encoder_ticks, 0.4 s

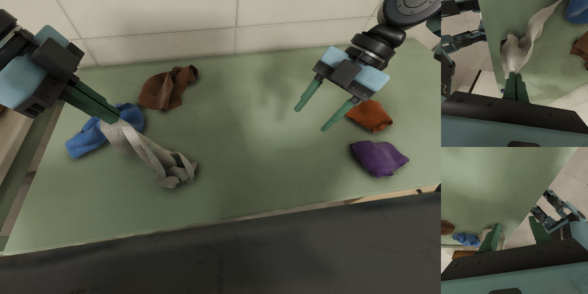R joints 137 63 -106 111 126 -79 101, 423 -246 982, -22 42 -88, -85 -53 -4, 60. L joints 112 51 -63 118 110 -87 154, 423 148 1046, -4 -46 -89, 100 -10 0, 2. Torso joints 391. Base. Head -8 58. Camera 188 -10 1279, 52 -7 -85, -14 -99 0
3609,2766,840,3311,3479,1144,3197,60,3327,2630,1336,3391,3304,1054,3801,2,391,0,0,2048,1957,2709

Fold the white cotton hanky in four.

3565,2762,865,3306,3543,1250,3255,60,3363,2584,1371,3339,3344,1064,3840,0,391,0,0,2048,1958,2708
